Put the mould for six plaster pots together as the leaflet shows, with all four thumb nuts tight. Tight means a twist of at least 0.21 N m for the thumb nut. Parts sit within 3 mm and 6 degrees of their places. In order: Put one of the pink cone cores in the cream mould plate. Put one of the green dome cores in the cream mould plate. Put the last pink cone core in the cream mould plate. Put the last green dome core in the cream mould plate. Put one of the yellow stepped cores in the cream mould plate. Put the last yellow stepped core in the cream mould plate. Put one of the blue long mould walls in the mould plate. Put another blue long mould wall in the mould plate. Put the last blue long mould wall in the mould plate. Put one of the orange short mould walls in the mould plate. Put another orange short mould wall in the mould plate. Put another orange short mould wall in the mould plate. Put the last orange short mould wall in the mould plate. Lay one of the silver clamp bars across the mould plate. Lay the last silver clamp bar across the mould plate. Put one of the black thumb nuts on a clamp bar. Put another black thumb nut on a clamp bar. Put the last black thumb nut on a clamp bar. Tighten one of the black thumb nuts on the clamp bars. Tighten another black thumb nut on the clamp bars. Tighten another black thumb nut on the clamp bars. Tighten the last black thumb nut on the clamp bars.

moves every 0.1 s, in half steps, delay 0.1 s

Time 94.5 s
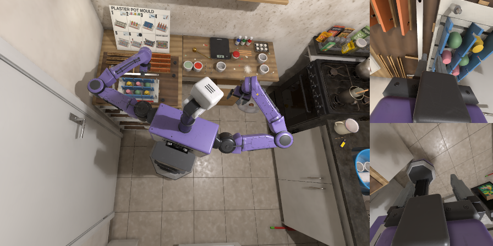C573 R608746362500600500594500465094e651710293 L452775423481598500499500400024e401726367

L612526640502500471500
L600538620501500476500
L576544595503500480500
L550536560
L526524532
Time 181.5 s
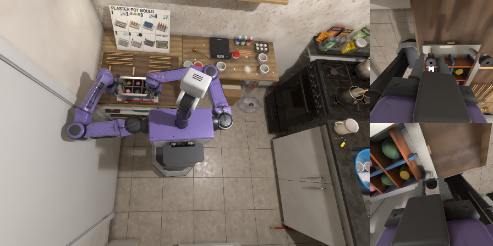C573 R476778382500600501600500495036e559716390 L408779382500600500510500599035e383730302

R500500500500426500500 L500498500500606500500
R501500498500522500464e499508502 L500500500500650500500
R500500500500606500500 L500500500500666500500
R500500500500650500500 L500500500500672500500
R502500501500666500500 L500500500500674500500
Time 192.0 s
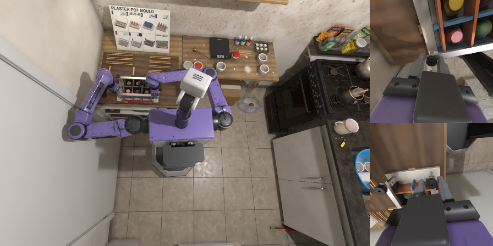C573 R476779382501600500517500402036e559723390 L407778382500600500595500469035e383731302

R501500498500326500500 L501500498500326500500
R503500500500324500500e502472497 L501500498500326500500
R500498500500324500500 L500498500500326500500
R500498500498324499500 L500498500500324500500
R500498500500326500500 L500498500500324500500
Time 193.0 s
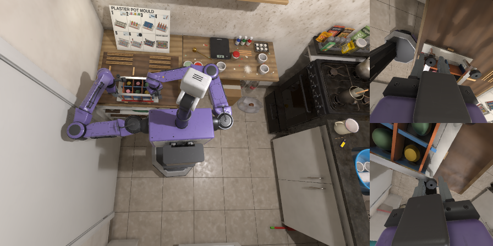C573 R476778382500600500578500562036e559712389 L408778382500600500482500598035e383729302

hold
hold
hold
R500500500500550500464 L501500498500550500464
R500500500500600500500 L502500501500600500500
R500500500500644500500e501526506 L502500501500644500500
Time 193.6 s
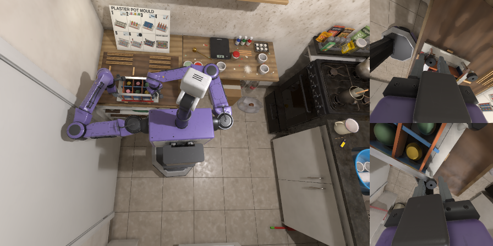C573 R476778382500600500577500564036e559712389 L408778382500600500479500598030e383729302

R502500501500664500500 L500500500500664500500
R502500501500672500500 L500500500500672500500
R502500501500674500500 L500500500500674500500
R502500501500674500500 L500500500500674500500
R502500501500674500500 L500500500500674500500
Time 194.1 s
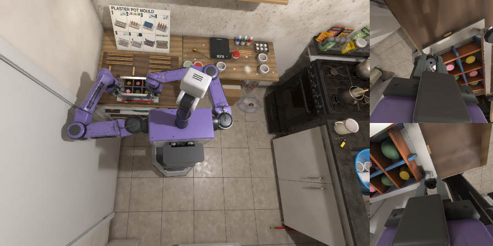C573 R476779382500600500596500471027e559717390 L408779382500600500570500571026e383730302

R502500501500676500500 L500500500500674500500
R502500501500676500500e502544504 L498500499500674500500
R502500501500676500500 L498500499500676500500
R502500501500674500500 L498500499500676500500
R502500501500674500500 L498500499500676500500
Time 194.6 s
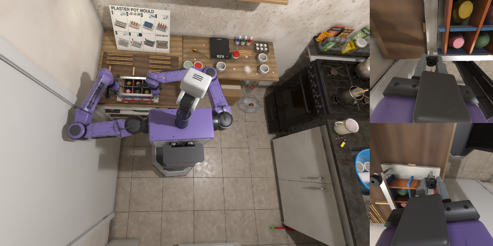C573 R476779382500600500516500401027e559723390 L408779382500600500595500468026e383731302

R502500501500674500500 L498500499500674500500
R502500501499676502500 L498500499500674500500
R502500501499676502500 L497500500500674500500
R502500501499676502500 L497500500500674500500
R502500501500674500500 L497500500500674500500
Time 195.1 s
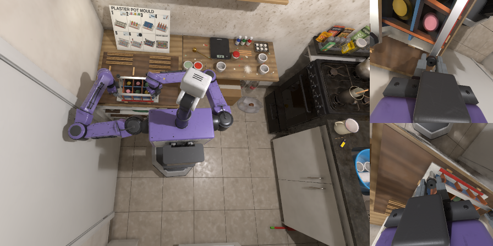C573 R476779382500600500418500443027e559731390 L408779382501600500512500401026e383732302

R502500501500674500500 L497500500502674501500
R502500501500674500500e493554490 L497500500502674501500
R502500501499676502500 L497500500502676501500
R502500501499676502500 L497500500502676501500
R502500501499676502500 L497500500502676501500
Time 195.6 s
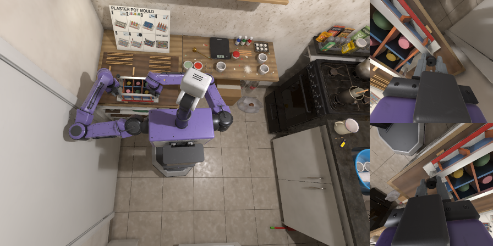C573 R476779382500600500412500548027e558740389 L408779382501600499416500446026e383734302

R502500501499674502500 L499500502502674501500
R502500501500674500500 L499500502502674501500
R502500501500658500500 L499500502500658500500
R502500501500576500500 L499500502500576500500
R500500500499478502515 L499500502500478500515
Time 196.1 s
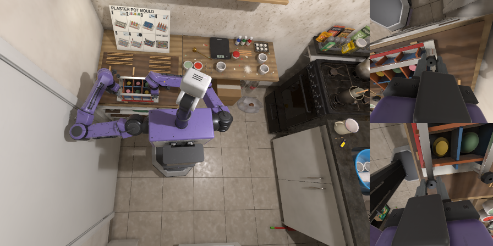C573 R476779382500600501505499600027e556749386 L408779382500600500414500551026e383736303

R500500500499394502509 L499500502500394500510
R500500500500350500500 L502500501500350500500
R500500500500332500500 L502498501500332500500
R501500498500328500500 L501498498500328500500
R501498498500326500500 L501498498500326500500
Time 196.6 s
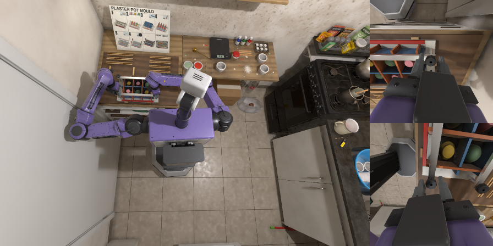C573 R476779382500600500460499592036e557746387 L408779382500600500400500508036e383735303

R501498498500326500500 L501500498500326500500
R500498500500326500500 L501500498500326500500
R500500500500326500500 L500500500500326500500
R500500500500326500500e505458506 L500500500499326502500
R501500498500326500500 L500500500499326502500
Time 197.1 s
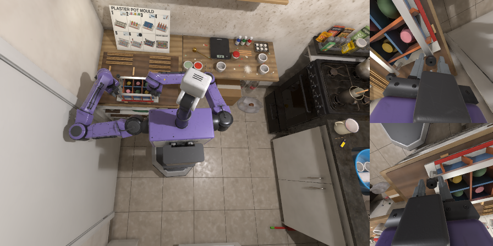C573 R476779382500600500400500504036e559736390 L408779382500600500449500414036e383734302

R501498498500326500500 L502500501500326500500
R500498500500326500500 L502498501500324500500
R500498500500326500500 L501498498500324500500
R500500500500326500500 L501498498500324500500
R500500500500326500500 L501500498500326500500
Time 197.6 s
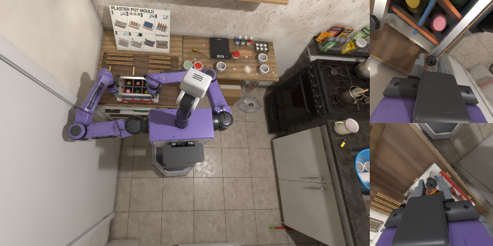C573 R476779382500600500452500412036e559727390 L408779382500600500555500417036e383732302

R500500500498326499500 L500500500500326500500
R500498500498326499500e500468497 L500500500500326500500
R500498500500326500500 L500500500500326500500
R500498500499324502500 L501500498500326500500
R501500498499324502500 L501500498501326498500
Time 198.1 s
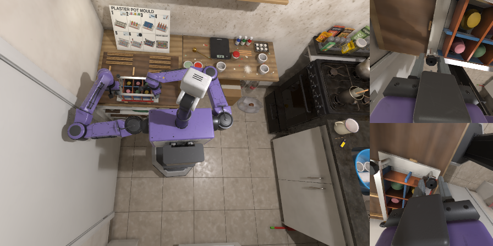C573 R476779382501600500558500419036e559720390 L408779382500600500599500513036e383731302

R500500500500324500500 L503498500501324498500
R500500500500326500500 L500498500500324500500
R500500500500326500500 L500500500500324500500
R500500500500342500500 L500500500500342500500
R502500501500424500500 L500500500500426500500
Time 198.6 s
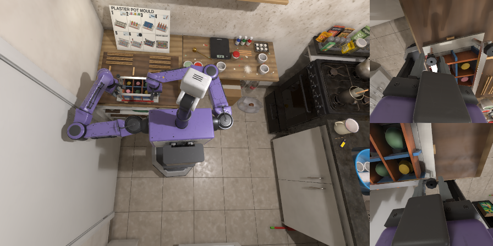C573 R476779382500600500598500517036e559714389 L408779381500600500531500595036e383730302

R502498501500522500464 L503498500500522500464
R501498498500606500500e499522504 L501500498500606500500
R500500500500650500500 L501500498500650500500
R500500500500668500500 L500500500500666500500
R500500500500672500500 L500500500500672500500
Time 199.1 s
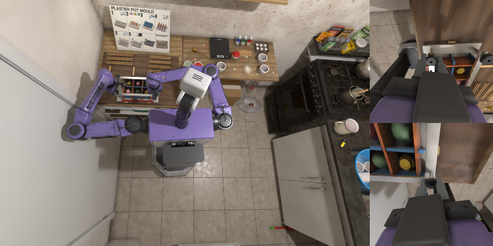C573 R476779382500600500599500515027e559715389 L408779382500600500534500594027e383730302

R500500500500674500500 L500500500500674500500
R500500500500674500500 L500500500500674500500
R501500498500676500500 L500500500500674500500
R501500498500676500500 L500500500500674500500
R501500498499676502500e502544504 L500500500500676500500
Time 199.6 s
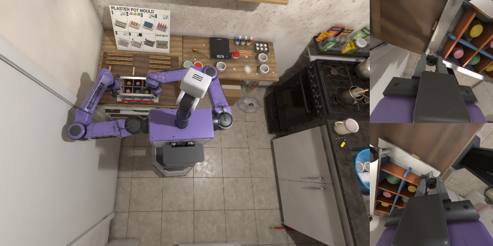C573 R476779382500600500557500418026e559720390 L408779382500600500599500512027e383731302

R501500498499674502500 L500500500500676500500
R501500498499674502500 L500500500500676500500
R501500498500674500500 L500500500500674500500
R501500498500674500500 L500500500500674500500
R501498498500674500500 L500500500500674500500
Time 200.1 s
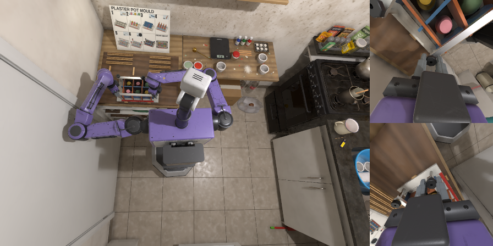C573 R476779382500600500451500413026e559727391 L408779382500600500554500416027e383732302

R501498498499676502500 L500500500500674500500
R501498498499676502500e495554494 L500500500500676500500
R501498498499676502500 L500500500500676500500
R501500498499674502500 L501500498500676500500
R500500500500668500500 L501500498500668500500
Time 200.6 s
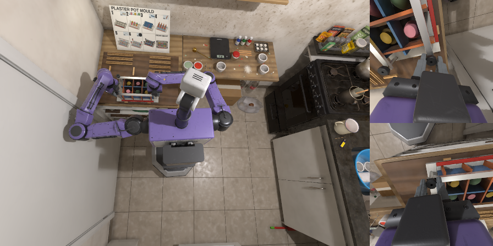C573 R476779382500600500400500505027e559736390 L408779382500600500449500414027e383734302

R502500501500656500500 L501500498500656500500
R500500500500640500500 L501500498500638500500
R500500500500622500500 L500500500500622500500
R500500500500602500500 L500500500500602500500
R500500500500584500500 L500500500500584500500
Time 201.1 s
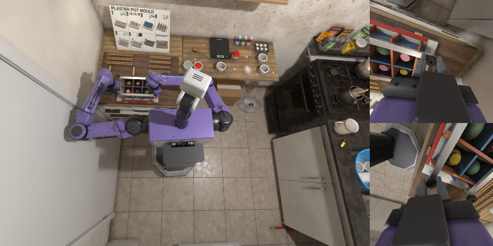C573 R476779382499600500448500585027e557744388 L408779381500600500400500494027e383735302

R500500500500566500500 L500500500500566500500
R500500500500548500500 L500500500500548500500
R500500500500530500500 L500500500500530500500
hold
hold
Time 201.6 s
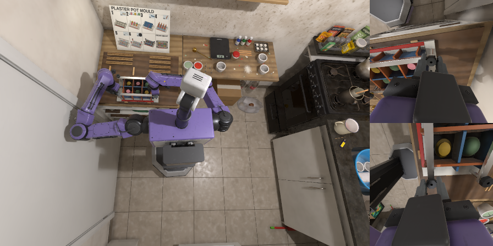C573 R476779382500600500487500599027e557747387 L408779381500600500406500535027e383736302

hold
hold
hold
R500500500500502500514 L500498500500504500515
L500498500500502500513
hold
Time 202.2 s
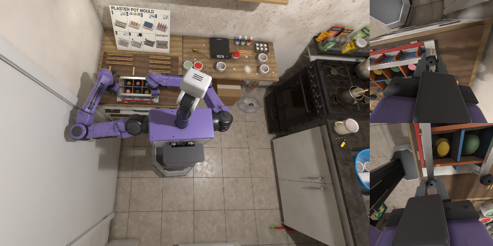C573 R476779382500600500490500599032e556747387 L408779381500600500407500537038e383736302

hold
R502488501500494500500 L502488501500496500500
R502468504500484500500 L502468504500484500500
R501454508500458500504 L501454508500458500504
R501454518500422500500 L501454516500422500500
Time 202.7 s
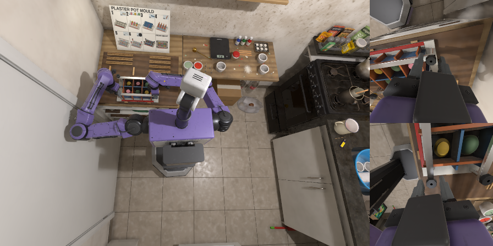C573 R476777382500600500488500599040e556746387 L408777382500600500407500536039e383735303

R501464526500388500500 L500466523500388500500
R500480530500366500500 L501480528500366500500
R500490533500354500500 L502490531500354500500
R500494533500350500500 L500494533500348500500
R502496534500346500500 L500498533500346500500
